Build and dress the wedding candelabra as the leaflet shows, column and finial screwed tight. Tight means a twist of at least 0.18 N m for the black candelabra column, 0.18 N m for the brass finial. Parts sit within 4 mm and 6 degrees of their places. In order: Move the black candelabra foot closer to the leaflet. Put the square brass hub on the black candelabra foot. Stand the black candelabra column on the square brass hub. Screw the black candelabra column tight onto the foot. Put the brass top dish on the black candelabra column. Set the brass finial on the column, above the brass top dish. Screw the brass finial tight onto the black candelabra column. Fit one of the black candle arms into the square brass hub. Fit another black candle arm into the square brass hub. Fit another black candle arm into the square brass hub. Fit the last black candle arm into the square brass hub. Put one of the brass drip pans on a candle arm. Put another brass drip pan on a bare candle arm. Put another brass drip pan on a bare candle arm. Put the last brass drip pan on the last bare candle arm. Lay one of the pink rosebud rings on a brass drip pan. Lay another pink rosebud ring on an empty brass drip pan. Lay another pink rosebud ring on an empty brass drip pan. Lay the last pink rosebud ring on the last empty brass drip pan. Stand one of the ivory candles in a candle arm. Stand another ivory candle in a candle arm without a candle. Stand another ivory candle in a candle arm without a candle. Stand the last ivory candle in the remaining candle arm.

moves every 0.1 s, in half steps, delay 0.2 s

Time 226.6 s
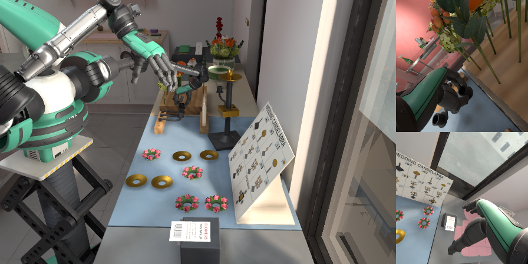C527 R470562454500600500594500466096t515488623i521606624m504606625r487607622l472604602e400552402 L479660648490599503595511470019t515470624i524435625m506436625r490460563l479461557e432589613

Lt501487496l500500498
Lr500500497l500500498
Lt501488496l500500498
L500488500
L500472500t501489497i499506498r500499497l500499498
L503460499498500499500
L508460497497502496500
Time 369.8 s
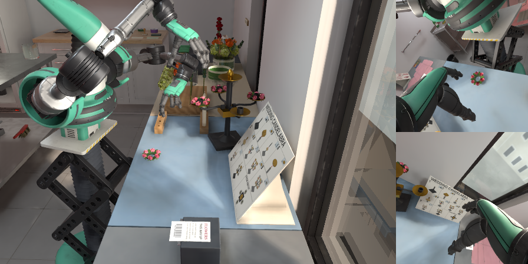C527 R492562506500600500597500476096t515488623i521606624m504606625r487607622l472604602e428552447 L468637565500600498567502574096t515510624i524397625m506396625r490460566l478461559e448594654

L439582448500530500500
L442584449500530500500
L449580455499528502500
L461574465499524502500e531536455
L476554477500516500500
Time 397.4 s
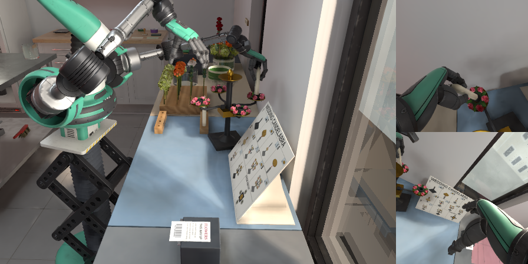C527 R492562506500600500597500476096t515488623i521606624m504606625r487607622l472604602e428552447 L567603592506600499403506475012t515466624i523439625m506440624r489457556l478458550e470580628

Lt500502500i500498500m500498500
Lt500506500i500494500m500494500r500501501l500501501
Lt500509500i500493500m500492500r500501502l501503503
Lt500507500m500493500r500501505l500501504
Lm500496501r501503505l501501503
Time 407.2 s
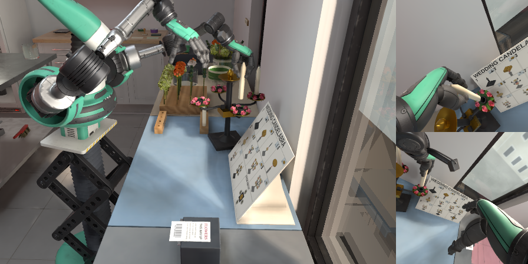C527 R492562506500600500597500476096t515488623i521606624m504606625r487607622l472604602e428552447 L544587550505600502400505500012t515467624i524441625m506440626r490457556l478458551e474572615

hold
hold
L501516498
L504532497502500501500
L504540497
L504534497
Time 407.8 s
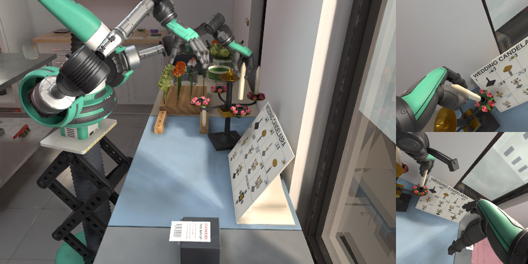C527 R492562506500600500597500476096t515488623i521606624m504606625r487607622l472604602e428552447 L545588550505600502400505500012t515467624i524441625m506440626r490457556l478458551e474572615

L503522499
L500508500
hold
hold
hold
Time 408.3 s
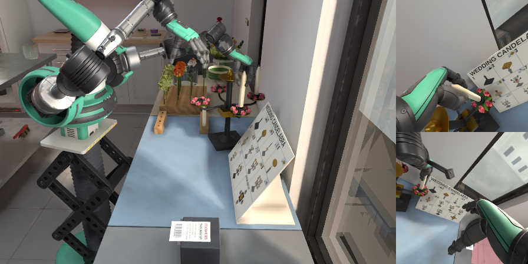C527 R492562506500600500597500476096t515488623i521606624m504606625r487607622l472604602e428552447 L545596550505600503400505500012t515467624i524441625m506440626r490457556l478458551e474576616

L498502499
L496504498
L498506499
L500504500
L500504500
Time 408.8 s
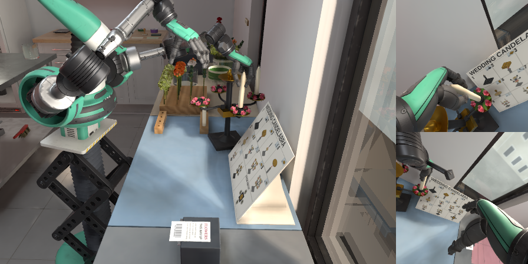C527 R492562506500600500597500476096t515488623i521606624m504606625r487607622l472604602e428552447 L545596549505600503400505500012t515467624i524441625m506440626r490457556l478458551e474576616

L499504502
L501504503
L501502503
L501502503t501486496m499509496
L502504501
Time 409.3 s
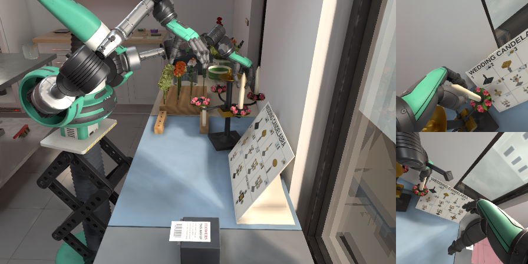C527 R492562506500600500597500476096t515488623i521606624m504606625r487607622l472604602e428552447 L545598550505600503400505500012t515467624i524441625m506440626r490457556l478458551e474577617

L500506500
L500506500
hold
L500504500
hold
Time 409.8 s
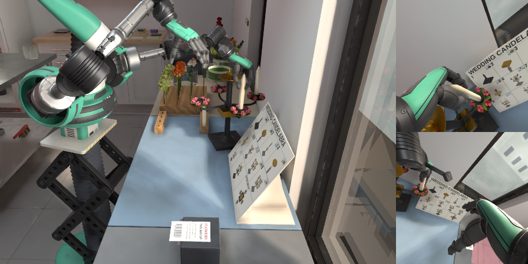C527 R492562506500600500597500476096t515488623i521606624m504606625r487607622l472604602e428552447 L545599550505600503400505500012t515467624i524441625m506441625r490457556l478458551e474577617

hold
hold
L499508502t502483494i498507498m500510495
L499516502t502480493i498508497m500511494
L499524502i498509497
L500526500e498506508
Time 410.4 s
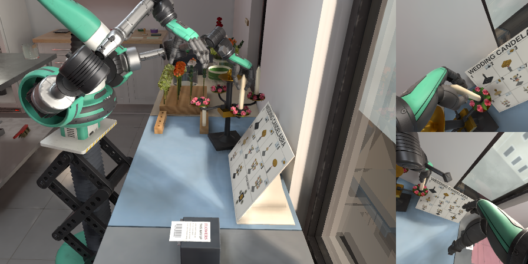C527 R492562506500600500597500476096t515488623i521606624m504606625r487607622l472604602e428552447 L545600550505600503400505500011t515467624i524441625m506441625r490457556l478458551e474578618

L500524500e500504504
L502518501e501506503
L502512501e497500505
Le498500504
hold
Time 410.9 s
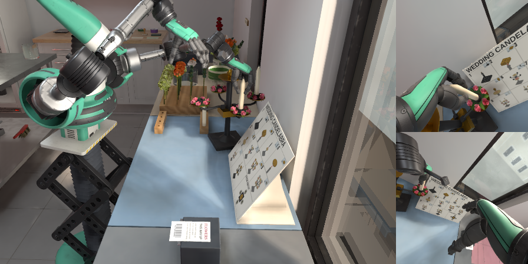C527 R491562506500600500597500476096t515488623i521606624m504606625r487607622l472604602e428553447 L545604550505600503400505500011t515467624i524441625m506441624r490457556l478458551e474579618

hold
Lt501485495i499507498m500508496
Lt500495499i500502500m500503499
Lt500501500i500499500m500499500
Li499499500m500499500
Lt500502500i499498500m500498500
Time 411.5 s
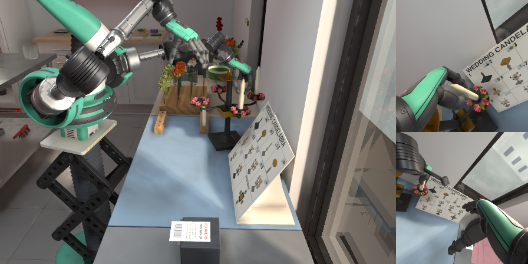C527 R491562506500600500597500476096t515488623i521606624m504606625r487607622l472604602e428553447 L545604550505600503400505500013t515468624i525440626m506440625r490457556l478458551e474579619

L500502500t500502500i500498500m500498500
Lt500505500i500493500m500494500r500501502l500501501
Lt500509500i500491500m500491501r500503503
Lt500507500r500501505l501502505
Lt500503500r500501504l501501504
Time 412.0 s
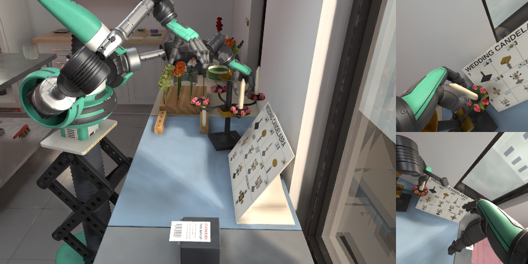C527 R492562506500600500597500476096t515488623i521606624m504606625r487607622l472604602e428553447 L545605550505600503400505500022t515472624i524435626m506436625r490458557l478459551e474579619

Lr500500507l501502504
Ll500500504
Ll500500504
Ll500500502
Ll500500501
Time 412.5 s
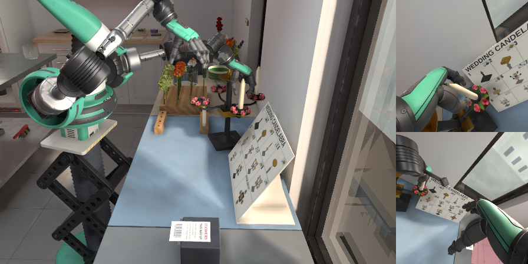C527 R492562506500600500597500476096t515488623i521606624m504606625r487607622l472604602e428553447 L545605550505600503400505500033t515477624i524429626m506430625r490460565l479461558e474579619

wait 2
L500482500
L500462500
L498434499
L495414502
L484404510500494500500
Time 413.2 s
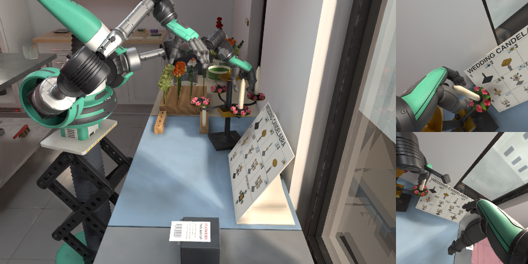C527 R492562506500600500597500476096t515488623i521606624m504606625r487607622l472604602e428553447 L545600550505600503400505500032t515477624i524429626m506430625r490460566l478461559e474578618

L468412520500486500500
L442448541500476500500
L421486557500468500500e476494557
L415516565500464500500e475504564
L420530563500462500500e474502558
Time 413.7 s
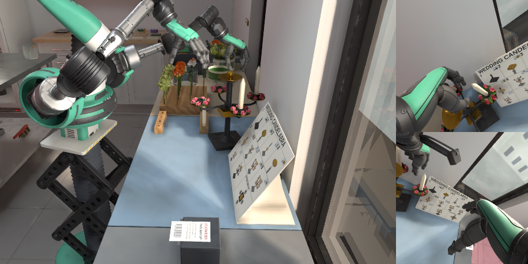C527 R492562506500600500597500476096t515488623i521606624m504606625r487607622l472604602e428553447 L534582557505600503401505485032t515477624i524429626m506430626r490460566l478461559e471570621

L427538558500460500500e465488558
L432542558499460502500e461478552
L433546559499460502500e457478550
L436548562499460502500e454476549
L436556567500460500500e454486549
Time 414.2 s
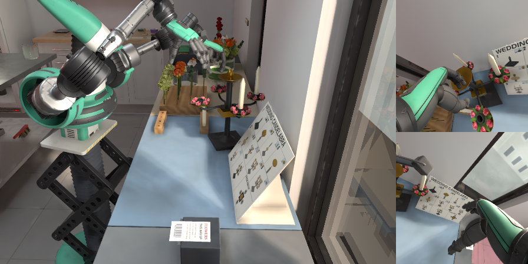C527 R492562506500600500597500476096t515488623i521606624m504606625r487607622l472604602e428553447 L517590571505600503411506455032t515477624i524429626m506430626r490460566l478461559e464568633

L438562572500462500500e457506550
L442568576499470502500
L451572578499478502500
L460576581
L471576582
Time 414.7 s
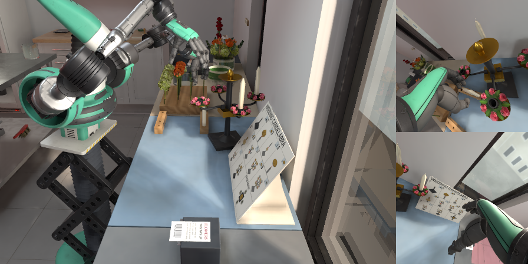C527 R492562506500600500597500476096t515488623i521606624m504606625r487607622l472604602e428553447 L501605589504600503429505430032t515477624i524429626m506430626r490460566l478461559e452568647

L486576582
L505576580
L529572577
L548568570
L559554558500498500500
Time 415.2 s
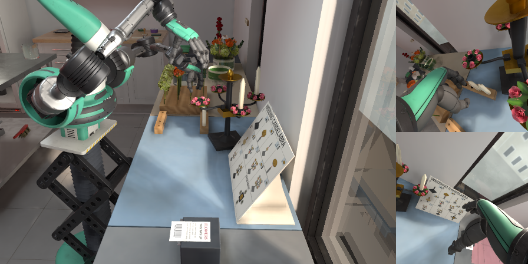C527 R492562506500600500597500476096t515488623i521606624m504606625r487607622l472604602e428553447 L498625610504600503430505428032t515477624i524429626m506430626r490460566l478461559e435585662

L558538542
L538520523
L514506507
hold
hold
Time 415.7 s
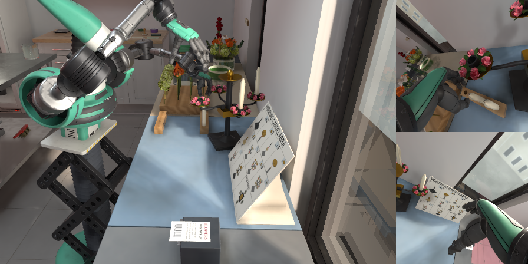C527 R492562506500600500597500476096t515488623i521606624m504606625r487607622l472604602e428553447 L509636621503600503431504428032t515477624i524429626m506430626r490460566l478461559e431589664

hold
hold
L498522499
L495546497
L495566497
L498572499
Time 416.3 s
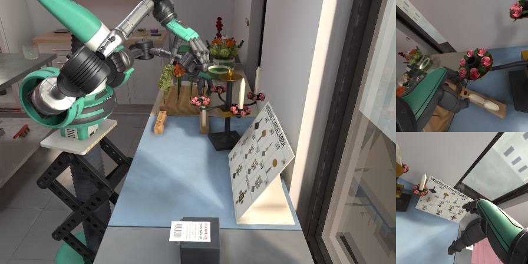C527 R492562506500600500597500476096t515488623i521606624m504606625r487607622l472604602e428553447 L509637621503600503431505428032t515477624i524429626m506430626r490460566l478461559e431589664

L500564500
L500548500
L500526500
hold
hold
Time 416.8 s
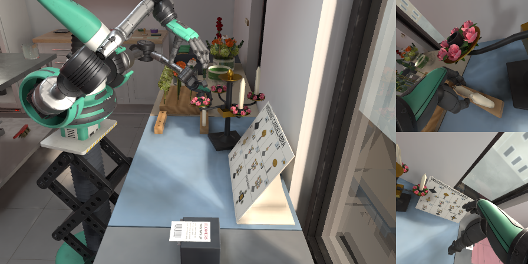C527 R492562506500600500597500476096t515488623i521606624m504606625r487607622l472604602e428553447 L509653621503600503431505428032t515477624i524429626m506430626r490460566l478461559e432590663

hold
Lt500495501i500507500m500506500
Lt500489501i500512500m500512500
Lt500488500i500512500m500512500
Lt501495499i500503499m500503499
Lt501490497i499506498m500504498r500500499l501500499
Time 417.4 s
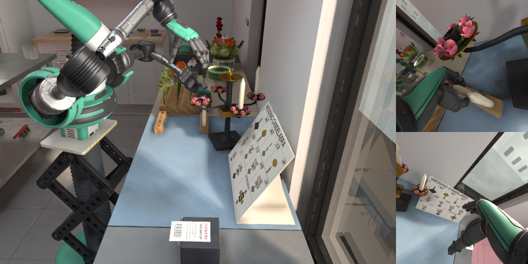C527 R492562506500600500597500476096t515488623i521606624m504606625r487607622l472604602e428553447 L509654621503600503431505428018t515471625i524437626m506437626r490460566l478461559e432591663

Lt502482493i498510496m500506496r500500497l501500497
Lt502479493i498512496m500509496
Lt503481493i498512496r500500497
Lt503484495m500506497r500500497l501499498
Lt502488496i498510497m499505498l501499498
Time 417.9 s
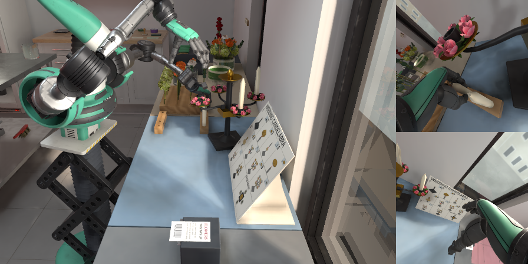C527 R492562506500600500597500476096t515488623i521606624m504606625r487607622l472604602e428553447 L509654621503600503431505428011t514466624i524438626m506442624r490460563l479461557e432591663

Lr500500497l500499498
Lr500500497l500500498
Lt503487496m500504499l500500498
L500492500r500499497l500499498
L500480500
L500460500
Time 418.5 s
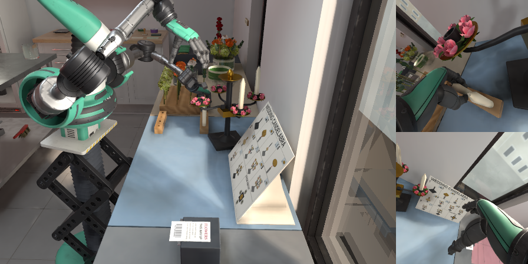C527 R492562506500600500597500476096t515488623i521606624m504606625r487607622l472604602e428553447 L509653621503600503431505428011t515467624i524439626m506443624r491460558l479460553e432590663

L499442502r499499499l500499499
L501426512500502500500
L510414529500506500500
L517408542500508500500t502485496i498511497m500504498r500498499
L526406542500506500500t502483494i498512496m500505497
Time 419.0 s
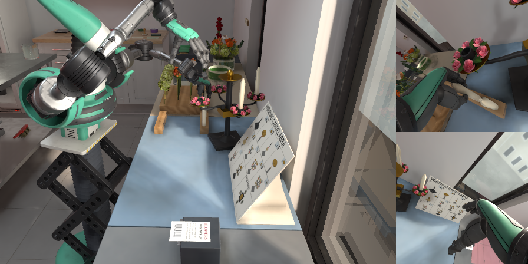C527 R492562506500600500597500476096t515488623i521606624m504606625r487607622l472604602e428553447 L509640623504600503430505428011t515467624i524439626m506443624r490458556l478458551e430590664

L530404535500504500500t503481494i497513496m500506497
L532402527500504500500t503480493i497513495
L532400516
L528398507t503481493
Re498500499 L524398492e538458481
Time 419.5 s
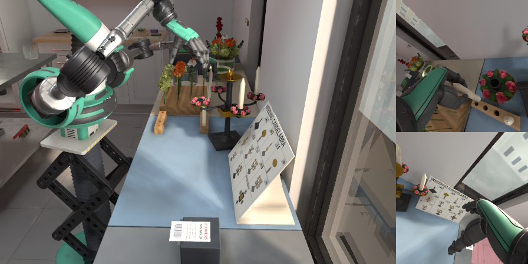C527 R492562506500600500597500476096t515488623i521606624m504606625r487607622l472604602e428553447 L517613632504600502427504432010t515466624i524439626m506443624r490457556l478458551e431587664

L520398478499498497500
L518402460499496497500
L519418438500494500500
L524446429500494500500t503487496i498510497m500503499
L526482433500494500500i498511496m500504498
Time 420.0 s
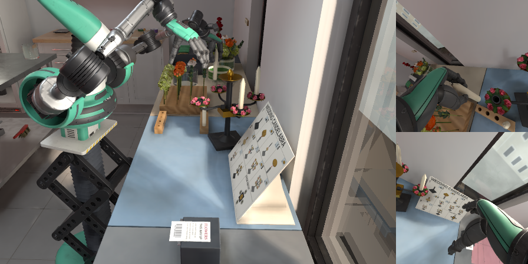C527 R492562506500600500597500476096t515488623i521606624m504606625r487607622l472604602e428553447 L522590627504600502428504431010t515466624i524439626m506443624r490457556l478458551e439578659

L522504451t503484495i498512496m500505498
L510508476t503482493i497513495m500506497
Lt502487496i498510497m500503499
hold
Li498511496
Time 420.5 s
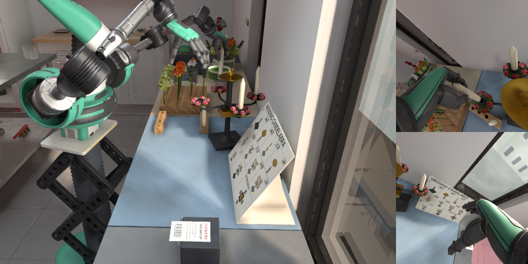C527 R492562506500600500597500476096t515488623i521606624m504606625r487607622l472604602e428553447 L527587614504600502431505428011t515467624i524439626m506443624r490457556l478458551e449570650

hold
hold
L496516503500498496500
L492532507499498493500
L491540509499500493500
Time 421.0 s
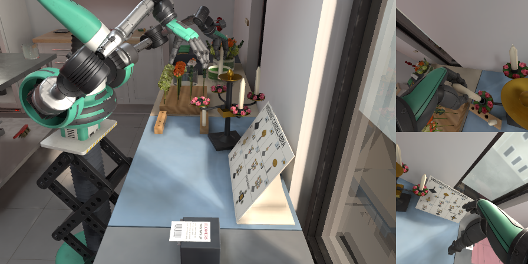C527 R492562506500600500597500476096t515488623i521606624m504606625r487607622l472604602e428553447 L527588614505600502431505428011t515467624i524439626m506443624r490457556l478458551e449570651

L493536505
L497522501
hold
hold
hold
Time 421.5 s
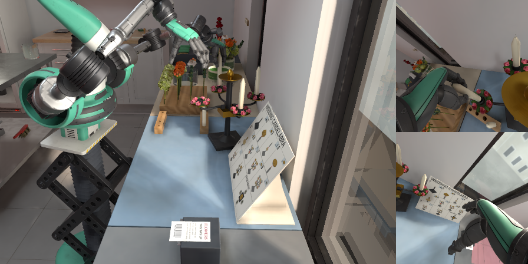C527 R492562506500600500597500476096t515488623i521606624m504606625r487607622l472604602e428553447 L526595616509600502431507428011t515467624i524439626m506443624r490457556l478458551e446574654

hold
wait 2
L499502497
L497506496
L497506496
L498504499
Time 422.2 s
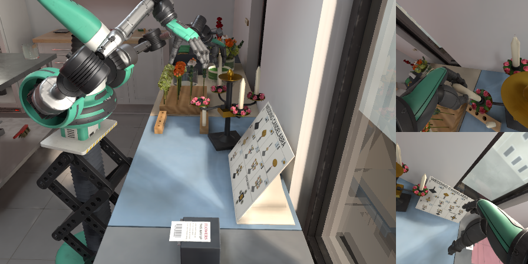C527 R492562506500600500597500476096t515488623i521606624m504606625r487607622l472604602e428553447 L526595615508600502431507428011t515467624i524439626m506443624r490457556l478458551e446574654

L500504500
L501504503
L499504502
L499504502
L499504502
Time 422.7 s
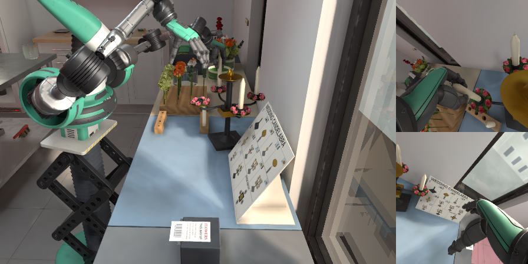C527 R492562506500600500597500476096t515488623i521606624m504606625r487607622l472604602e428553447 L526597615508600502431507428011t515467624i524439626m506443624r490457556l478458551e446575654

L499504502
L500504500
L500504500
L500504500
L499504497
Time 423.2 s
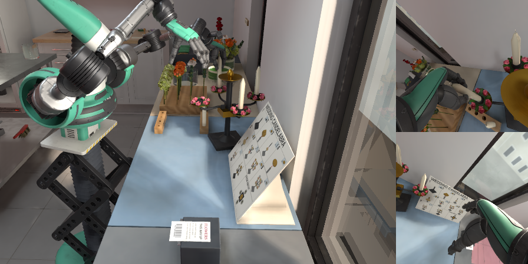C527 R492562506500600500597500476096t515488623i521606624m504606625r487607622l472604602e428553447 L526598616508600502431507428011t515467624i524439626m506443624r490457556l478458551e446576654

hold
L500502500
hold
hold
L500500500
hold
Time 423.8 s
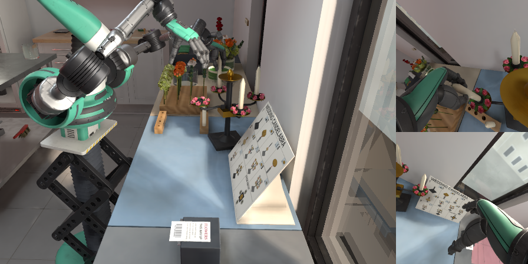C527 R492562506500600500597500476096t515488623i521606624m504606625r487607622l472604602e428553447 L525599615508600502431507428011t515467624i524439626m506443624r490457556l478458551e446576654

L500502500
L500508500
L500516500
L500520500t503486496m500504498
L500524500t504484495i498512496m500505497e496502503
L500524500t504482494i498513495m499506497e496502503
L500520500t503481493e496502503
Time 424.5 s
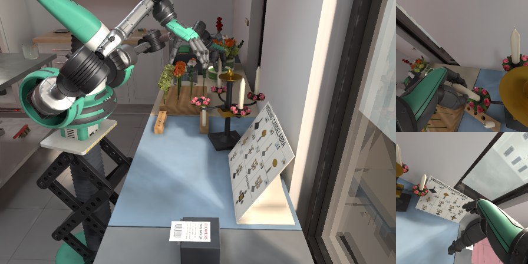C527 R492562506500600500597500476096t515488623i521606624m504606625r487607622l472604602e428553447 L525601615509600502431507428011t515467624i524439625m506443624r490457556l478458551e446577655

hold
Li497513495
L502506501
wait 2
L500508500
L500510500
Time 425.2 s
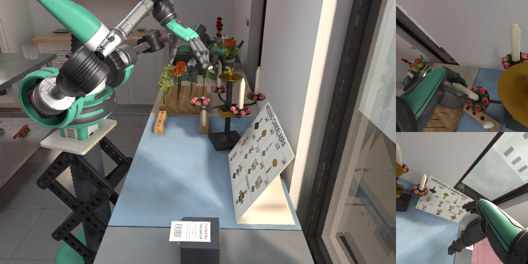C527 R492562506500600500597500476096t515488623i521606624m504606625r487607622l472604602e428552447 L526604615509600502431507428010t515466624i524439625m505444623r490457556l478458551e445577655

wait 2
Lt502491498i498508498m500503499
Lt500501500i500501500m500501500
Li500499500m500499500
Lt500501500i500498500m500498500
Lt500501500i500498500m500497500
Lt500502500i500498500m500496500
Lt500510500i500493500m500490501r500502504l500502502
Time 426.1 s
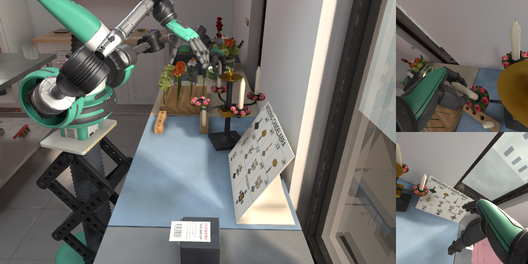C527 R492562506500600500597500476096t515488623i521606624m504606625r487607622l472604602e428552447 L526605615508600502431507428014t515468624i524436626m505442624r490457556l478458551e445577655

Lm501490501l500501503
Lt501506500m501492501r500502507l501502506
Lm501496501r500500504l500500504
Lr500500504l500500502
Ll500500502
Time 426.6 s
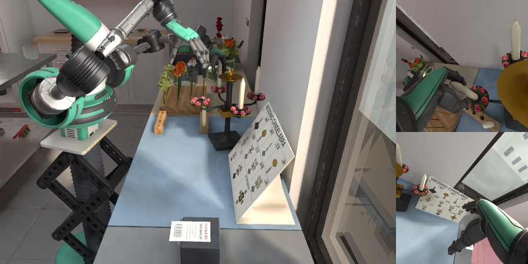C527 R492562506500600500597500476096t515488623i521606624m504606625r487607622l472604602e428552447 L526605615508600502431507428032t515477624i524429626m506431625r490459561l478460555e445577655

Lm500499500r500500502
Lr500500502
Ll500500501
Lr500501501
Lr500501501
L500490500l501501501
L500474500
L498450499
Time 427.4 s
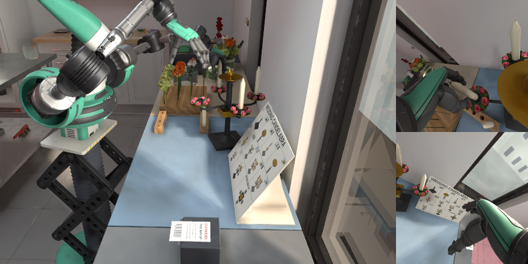C527 R492562506500600500597500476096t515488623i521606624m504606625r487607622l472604602e428552447 L526605615508600502431507428033t515477624i524429626m506429625r490460566l478460559e445577655

L498426499
L498404499
L498392499e511456478
L498396499
L500410500
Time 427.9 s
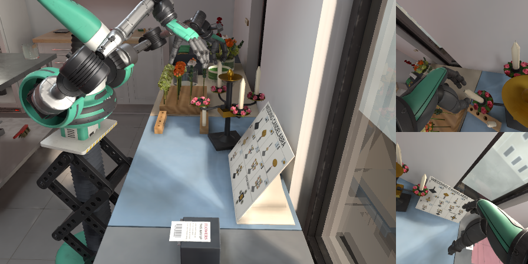C527 R492562506500600500597500476096t515488623i521606624m504606625r487607622l472604602e428552447 L526588615508600502431507428033t515477624i524429626m506429625r490460566l479461560e447573653

L500438500
L500470500
hold
hold
hold
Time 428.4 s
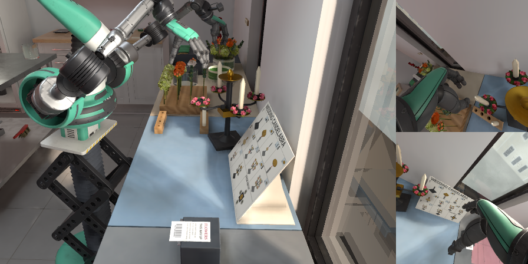C527 R492562506500600500597500476096t515488623i521606624m504606625r487607622l472604602e428552447 L526571615508600502431507428033t515477624i524429626m506429625r490460566l479461560e449564648

hold
B500501503
B498503512
L499500502 B496505525
B494508539
B493511551
B491513561
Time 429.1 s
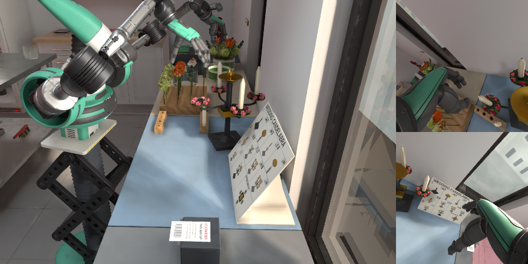C527 R493562512500600500598500481096t515488623i521606624m504606625r487607622l472604602e433553452 L522571623508600503435507425033t515477624i524429626m506429625r490460566l479461560e441564654

B490514569
B489516575
B488516578
B488516579
B488516578
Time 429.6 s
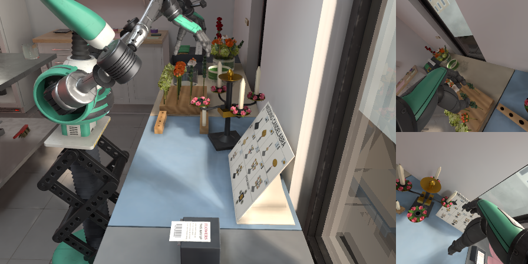C527 R494562543500600500600500502096t515488623i521606624m504606625r487607622l472604602e447553470 L499571657508600504452507413033t515477624i524429626m506429625r490460566l479461560e416564670

B489515573
B490514566
B492512557
B494510547
B495507535
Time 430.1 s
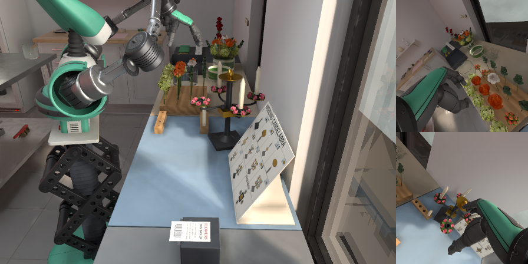C527 R485562582500600500596500528096t515488623i521606624m504606625r487607622l472604602e460552498 L459571693507600506477507403033t515477624i524429626m506429625r490460566l479461560e377564682

B497504521
hold
hold
hold
hold
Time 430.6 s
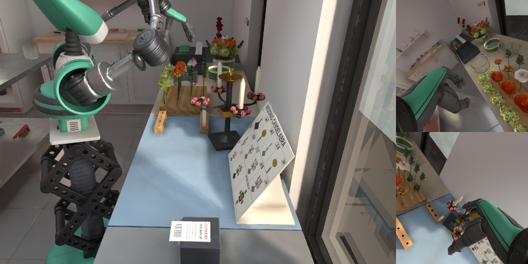C527 R478562596500600500592500539096t515488623i521606624m504606625r487607622l472604602e463552510 L441571704506600506488507401033t515477624i524429626m506429625r490460566l479461560e360565684

hold
hold
hold
hold
hold
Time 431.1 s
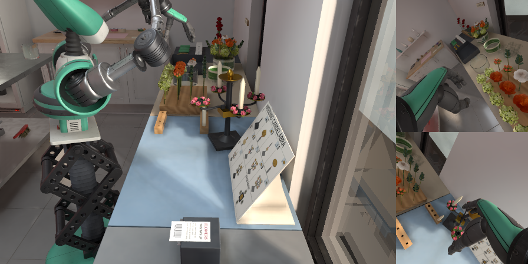C527 R479562596500600500592500539096t515488623i521606624m504606625r487607622l472604602e463553510 L441571703506600506488507401033t515477624i524429626m506429625r490460566l479461560e361564684

hold
Rr500497501
Ri501500500m501500500r500476499l501488505
Ri502500500m502500500r501442481l504457504
Rr502439455l507437481
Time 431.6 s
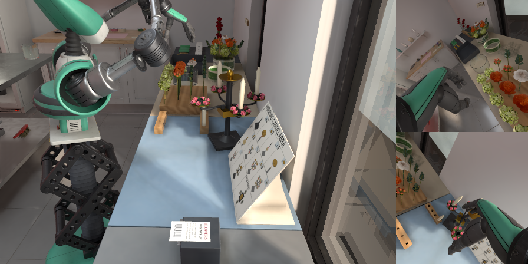C527 R479562596500600500592500539096t515488623i521606624m504606625r487606622l472604602e463553510 L441571703506600507487507401033t515477624i524429626m506429625r490460566l479461560e361564684

Ri502500500r503460449l506449456
Rl503476456
Rl501498474
Rl500500494
R500508500500504500500t500503501i500493501m500496500r500501496l500501497
